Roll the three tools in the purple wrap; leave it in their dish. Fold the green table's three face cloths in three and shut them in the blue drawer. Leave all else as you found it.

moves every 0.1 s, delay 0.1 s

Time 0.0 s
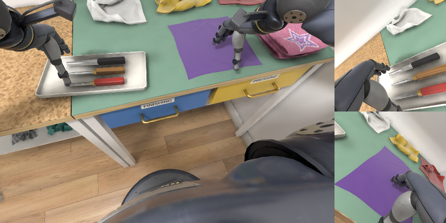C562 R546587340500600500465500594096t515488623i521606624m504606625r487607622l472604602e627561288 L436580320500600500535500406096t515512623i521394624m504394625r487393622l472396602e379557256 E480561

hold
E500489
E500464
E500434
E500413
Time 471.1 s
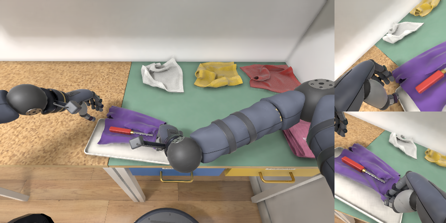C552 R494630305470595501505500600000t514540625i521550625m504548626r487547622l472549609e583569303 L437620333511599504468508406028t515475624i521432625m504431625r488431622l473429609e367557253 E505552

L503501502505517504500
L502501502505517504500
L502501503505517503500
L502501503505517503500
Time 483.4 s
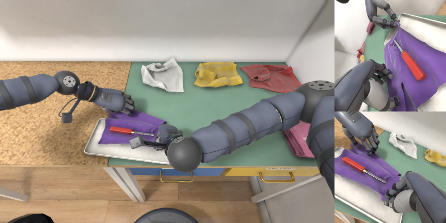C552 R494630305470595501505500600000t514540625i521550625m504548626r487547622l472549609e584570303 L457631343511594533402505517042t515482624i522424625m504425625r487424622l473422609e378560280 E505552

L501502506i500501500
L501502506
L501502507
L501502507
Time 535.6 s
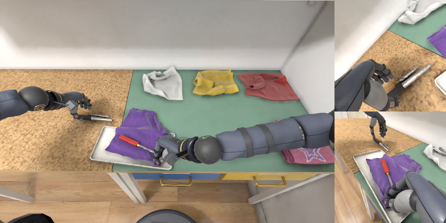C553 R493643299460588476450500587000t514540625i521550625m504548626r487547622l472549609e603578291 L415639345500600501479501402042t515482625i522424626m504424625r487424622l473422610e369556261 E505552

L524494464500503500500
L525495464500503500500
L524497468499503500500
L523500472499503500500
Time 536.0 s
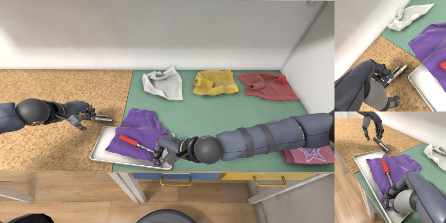C552 R493643299460588476450500587000t514540625i521550625m504548626r487547622l472549609e603578292 L424636332500600501475501403042t515482625i522424626m504424625r487424622l473422610e367557255 E505552

L522502475
L521503476500502500500
L521504478500503500500
L521506478500503499500
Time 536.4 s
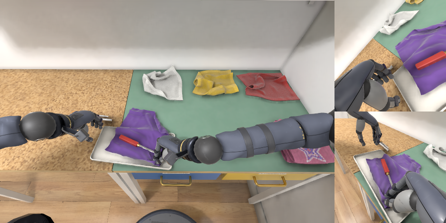C552 R493643299460588477450500587000t514540625i521550625m504548626r487547622l472549609e603578292 L435637320500600501471501404042t515482625i522424626m504424625r487424622l473422610e367558253 E505552

L522507479499503499500
L520508482499503500500
L512505489
L504502496e500497505
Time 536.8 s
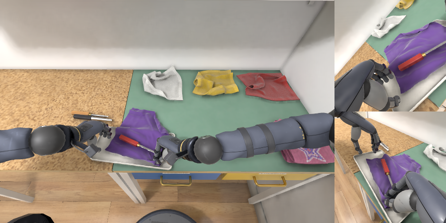C553 R493643299460588476450500587000t514540625i521550625m504548626r487547622l472549609e602578291 L443640313500600501467501405042t515482625i522424626m504424625r487424622l473422610e368559257 E505552

Le501497503
hold
hold
L501500500500507500500t500499500i499501500m500501500r500501500l500501500
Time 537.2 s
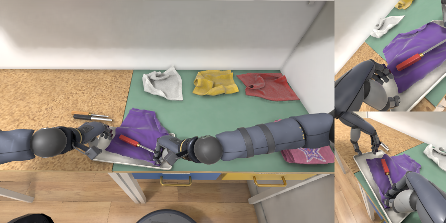C552 R493643299460588477450500587000t514540625i521550625m504548626r487547622l472549609e603578292 L443640312500600500467501406042t515482625i522424626m504424625r487424622l473422610e368558258 E505552

L502500500500514501500
L501501500500517501500i500501500
L501502500499517501500
L501503500499517501500
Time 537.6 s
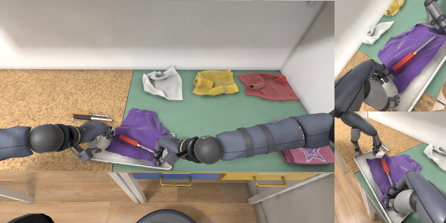C552 R493643299460588477450500587000t514540625i521550625m504548626r487547622l472549609e603578292 L443641312499600500449500414040t516481625i521425626m504425625r487425622l473423610e367558256 E505552

L502503500500517501500
L501503500500517501500e501501501
L501504499499517501500
L501505500499517501500
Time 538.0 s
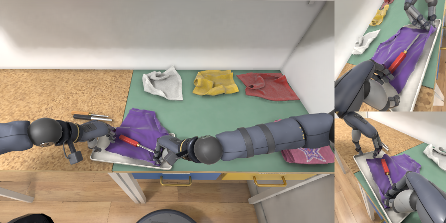C552 R493643299460588476450500587000t514540625i521550625m504548626r487547622l472549609e603578292 L444642312497600499427498432040t516481625i521425626m504425625r487425622l473423610e368557257 E505552

L501505500500517501500
L501506500500515501500
L500507500500512501500e502504504
L500508500
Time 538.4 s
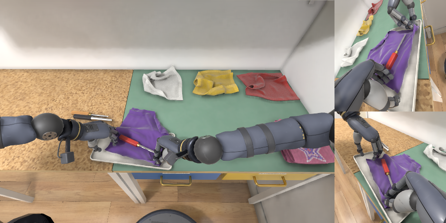C552 R493643299460588477450500587000t514540625i521550625m504548626r487547622l472549609e602578292 L444645312496600500414497448040t516481625i521425626m504425625r487425622l473423610e368557260 E505552

L500510499500502500500
L500508500
L500506499
L500503499
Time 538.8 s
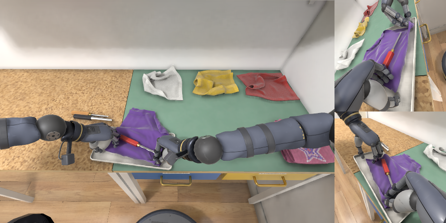C552 R493643299460588477450500587000t514540625i521550625m504548626r487547622l472549609e603578292 L444649312496600500413496451040t516481625i521425625m504425625r487425622l473423610e369559262 E505552

L500501500
hold
hold
L499501500501500499500
L499501499502500497500
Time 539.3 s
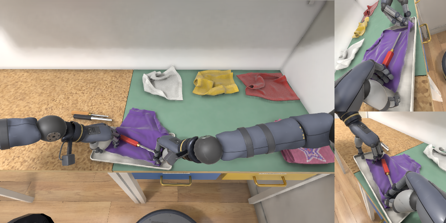C552 R493643299460588477450500587000t514540625i521550625m504548626r487547622l472549609e602578292 L444649312497600501413498451040t516481625i521426625m504425625r487425622l473423610e369559261 E505552

L499502499502500495500i499500500
L499501500502500495500
hold
L499502500t499500500
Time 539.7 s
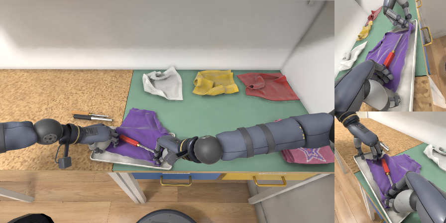C552 R493643299460588477450500587000t514540625i521550625m504548626r487547622l472549609e603578292 L444649312503600504413504451040t516481625i520426625m504425625r487425622l473423610e368559259 E505552

Li501500500
Lt499500500
hold
L500502500500500501500t499500500
L500501501499500502500
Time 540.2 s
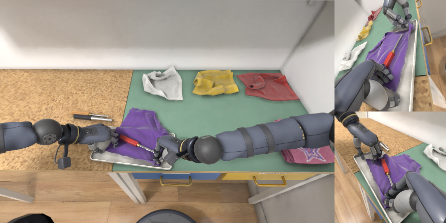C552 R493643299460588477450500587000t514540625i521550625m504548626r487547622l472549609e602578292 L444649312502600503413503451040t516480624i521426625m504425625r487425622l473423610e368559259 E505552

L500501501499500502500
L500501501499500502500t499501500
L500500500
L500500500
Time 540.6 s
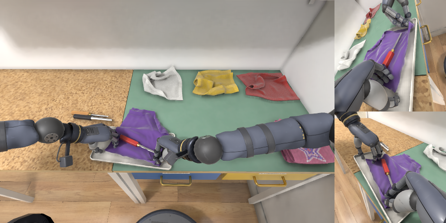C552 R493643299460588477450500587000t514540625i521550625m504548626r487547622l472549609e603578292 L444649312499600502413500451040t515481624i521426625m504425625r487425622l473423610e369559260 E505552

hold
Li499500500
Lt500496500i499504500m500505500r500505500l500502500
Lt500495500i500505500l500503500
Lt500495500i500505500m500505500r500505500l500503500
Lt500496500i500505500m500505500r500506500l500503500
Lt500496500i500505500m500505500l500504500
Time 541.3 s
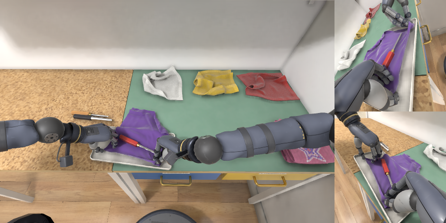C552 R493643299460588477450500587000t514540625i521550625m504548626r487547622l472549609e602578292 L444649312499600502413500451030t515476624i521431625m504431625r487431622l473426610e369559260 E505552

Lt500496500i500505500m500505500r500506500
Lt500496500i500505500m500505500r500506500l500504500
Lt500496500i500505500m500506500r500506500l500504500
Lt500496500i500506500m500506500r500506500l500505500
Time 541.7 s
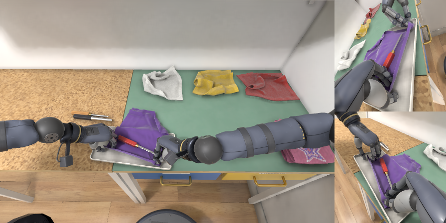C552 R493643299460588477450500587000t514540625i521550625m504548626r487547622l472549609e602578292 L444649312499600502413500451019t515471624i521436626m504438626r487438622l473430610e369559260 E505552

Lt500496500i500506500m500506500r500506500l500505500
Lt500495500i500506500m500506500r500506500l500506500
Lt500495500i500507500m500506500r500506500l500506500
Lt500495500i500507500m500506500r500506500l500506500
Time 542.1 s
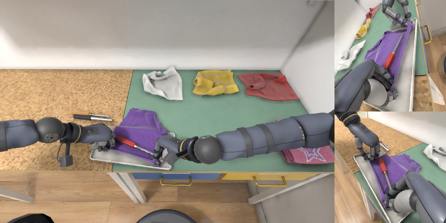C552 R493643299460588477450500587000t514540625i521550625m504548626r487547622l472549609e602578292 L444649312499600502413500451007t515466625i521442626m504445626r487446622l473438610e369559260 E505552

Lt500495500i500508499m500506500r500506499l500506500
Lt500495500i500509498m500505500l500506500
Lt500495500l500506500
Lt500493499l500506500
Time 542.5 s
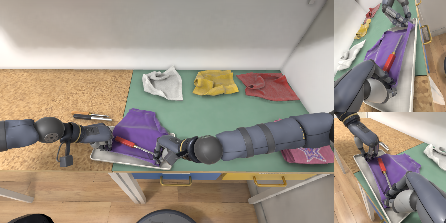C552 R493643299460588477450500587000t514540625i521550625m504548626r487547622l472549609e602578292 L444649312499600502413500451000t515462625i522448626m503452626r487452621l472445610e369559260 E505552

Lt500492497i499506498m501503498l500505499
Lt501485494i498510496m501505497
Lt502478491i498514494m501507496
Lt502477491i498515494
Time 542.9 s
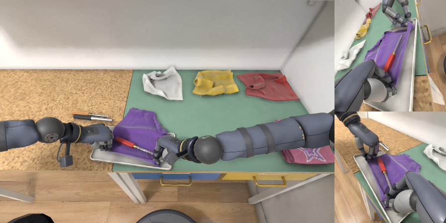C552 R493643299460588477450500587000t514540625i521550625m504548626r487547622l472549609e602578292 L444649312499600502413500451000t515462625i521448626m504453625r487452621l472451609e369559260 E505552

hold
hold
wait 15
L500497498
R501499499 L499494496
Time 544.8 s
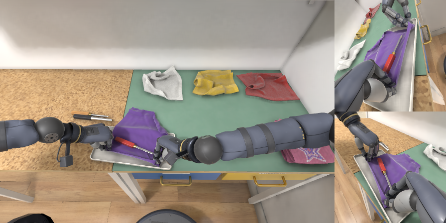C552 R493643299460588477450500587000t514540625i521550625m504548626r487547622l472549609e602578292 L444649312499600502413500451000t514461625i519448626m504454625r487452621l472451609e369559260 E505552

L499493495
R501499498 L500493495
R501499498 L499495494
R501499498 L499497493
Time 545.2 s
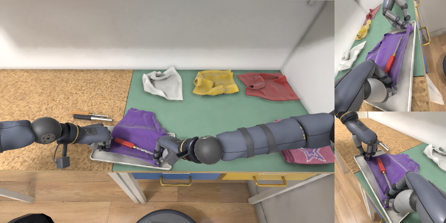C552 R493643298460588477450500587000t514540625i521550625m504548626r487547622l472549609e603578291 L444646310499600502413500451000t514461625i519448626m504454625r487452621l472451609e367558256 E505552

R501499496 L499498491
R501499495 L498498490
R501499494 L498498489
R501499494 L498498489
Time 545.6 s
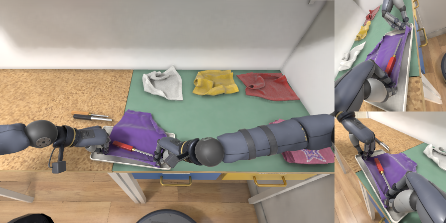C552 R494642297460588477450500587000t514540625i521550625m504548626r487547622l472549609e603578291 L443645307499600502413500451000t514461625i519448626m504454625r487452621l472451609e367558253 E505552

R500500494 L499499489
R500500494 L498500490
R501500494 L498500491
R501499494 L499500491
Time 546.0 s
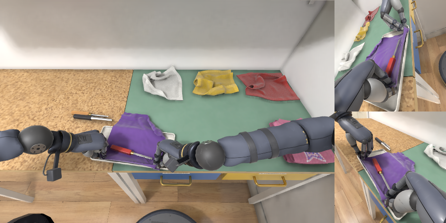C552 R494642294460588476450500587000t514540625i521550625m504548626r487547622l472549609e604580290 L442644302499600502413500451000t514461625i519448626m504454625r487452621l472451609e366558248 E505552

R501500494 L499500491
R500500495 L499500492
R500500495 L499501492
R500499494 L499501493
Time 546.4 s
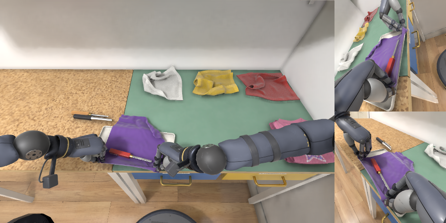C552 R494642292460589477450500587000t514540625i521550625m504548626r487547622l472549609e604581290 L442644298499600502413500451000t514461625i519448626m504454625r487452621l472451609e365558245 E505552

L499500496
R501500499
hold
hold
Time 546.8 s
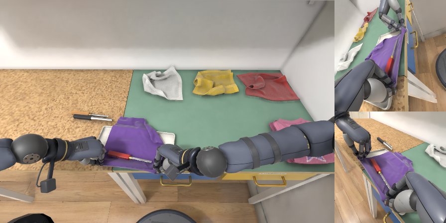C552 R494642290460588477450500587000t514540625i521550625m504548626r487547622l472549609e604581289 L442645296499600502413500451000t514461625i519448626m504454625r487452621l472451609e365558244 E505552

Li501515494
Lt503485494i502509497m500499499r500496501l499495501
Lt501500498i501494501m500488501r500489501l499489501
Lt499511500i499488500m500485501r500486501l500483501
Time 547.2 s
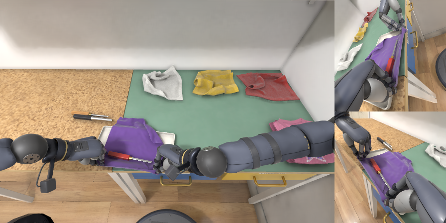C552 R494642290460588477450500587000t514540625i521550625m504548626r487547622l472549609e604581289 L442645296499600502413500451000t516459624i522446627m504450625r487448622l471446610e365558244 E505552

Lt499515501i499486500m501482501r501490500
Lt499511501m500489500r501492499l501494499
Lt500504500i500496499m500495500r500494499l501496499
hold
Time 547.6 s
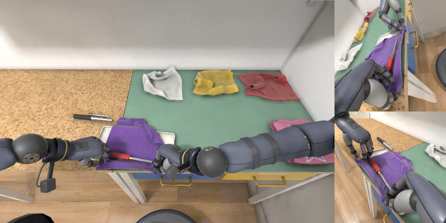C552 R494642290460588476450500587000t514540625i521550625m504548626r487547622l472549609e604581289 L442645297499600502413500451024t515473625i521433626m504433626r488435621l472433609e365558244 E505552

Li500501499
hold
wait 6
L499491499t500508500i500492500m500492500r500492500l500492500
L497483499t500510500i500490500m500490500r500490500l500490500
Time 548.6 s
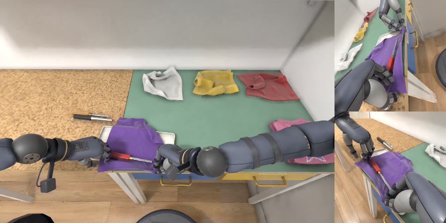C552 R494642290460588476450500587000t514540625i521550625m504548626r487547622l472549609e604581289 L442644296499600502413500451025t515473624i521433625m504433626r487433621l473431609e365557242 E505552

L495483499500499500500
L493486501500497500500
L490490508500493500500
L485493516499488500500
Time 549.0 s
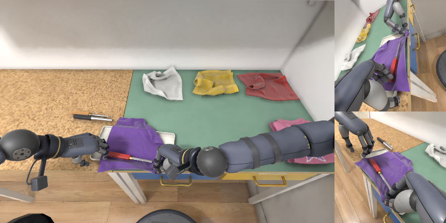C552 R494642290460588477450500587000t514540625i521550625m504548626r487547622l472549609e604581289 L439637297499600502414500448043t515482624i521424625m504424626r487423621l473421609e364557236 E505552

L480494527499486499500
L476495535500485499500
L475496539500485500500
L475497541500485500500
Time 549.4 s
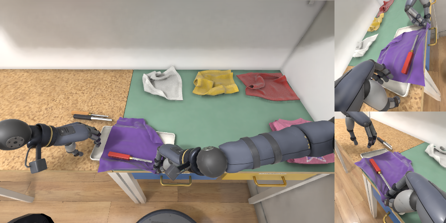C552 R494642290460588477450500587000t514540625i521550625m504548626r487547622l472549609e604581289 L430635309500600501427501431044t515482624i521424625m504424626r487423621l473421609e364557238 E505552

L477497541500485499500
L479499538500486499500
L482500535500486500500
L484502532500486501500
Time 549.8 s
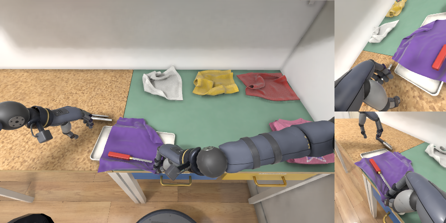C552 R494642290460588477450500587000t514540625i521550625m504548626r487547622l472549609e604581289 L420634326501600500444501417044t515482624i521424625m504424626r487423621l473421609e365557246 E505552

L486505530501487501500
L487507530501487501500
L488509530500487500500e505500524
L489510530500487500500e507499525
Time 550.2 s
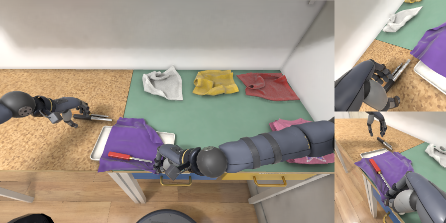C552 R494642290460588477450500587000t514540625i521550625m504548626r487547622l472549609e604581289 L414637340500600500462500407044t515482624i521424625m504424626r487423621l473421609e367557256 E505552

L490512529501487501500e508501525
L492513526501487501500e509502525
L495507516501492500500e506502515
L498502506
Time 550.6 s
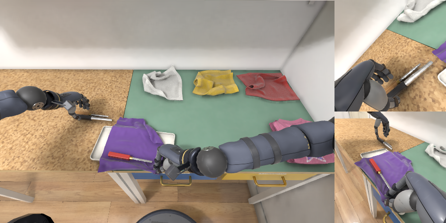C553 R494642290460588476450500587000t514540625i521550625m504548626r487547622l472549609e604581289 L410642352500600501480501402044t515482624i521424625m504424626r487423621l473421609e370557265 E505552

hold
L501499499500500500500
hold
L500500500
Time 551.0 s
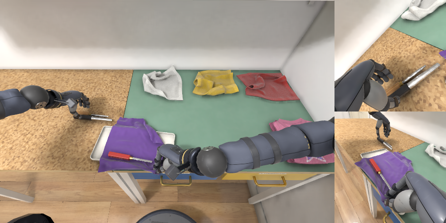C552 R494642290460588477450500587000t514540625i521550625m504548626r487547622l472549609e604581289 L410642352501600501481501402044t515482624i521424625m504424626r487423621l473421609e370558265 E505552

L500505500
L500511499
L500512499
L499510500
